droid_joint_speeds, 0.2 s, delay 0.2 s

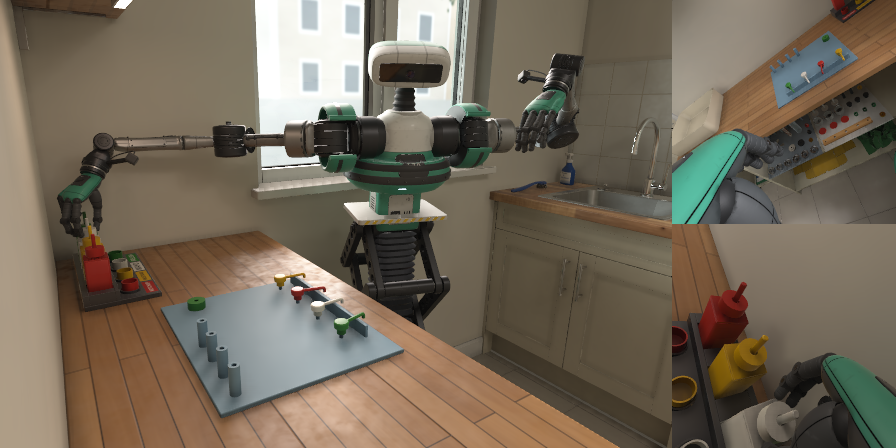R joints 99 117 -93 43 115 -64 -51, 89 -858 132, 0 0 -100, 87 -49 0, 43, tips 15 18 125, 24 75 125, 6 76 125, -10 41 65, -21 39 57. L joints 107 91 -64 129 127 -84 -15, 299 235 337, 0 0 -100, -46 89 0, 96, tips 15 12 123, 21 -106 124, 4 -106 125, -13 -107 122, -28 -104 102. Torso joints 300. Base. Camera 1295 -510 438, -94 23 -26, 24 97 0

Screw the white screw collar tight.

[0.01, -0.02, -0.01, -0.03, 0.01, -0.01, -0.02, 0.61, -0.002, 0.017, 0.000, -0.005, -0.018, 0.000, 0.000, -0.020, 0.000, 0.000, 0.000, 0.000, 0.000, 0.000, 0.000, 0.00, -0.02, 0.00, -0.01, -0.01, 0.00, 0.01, 0.00, 0.000, 0.000, 0.000, 0.000, 0.000, 0.000, 0.000, 0.000, 0.000, 0.000, 0.000, 0.000, 0.000, 0.000, 0.000, 0.000, 0.000, 0.000, 0.00]
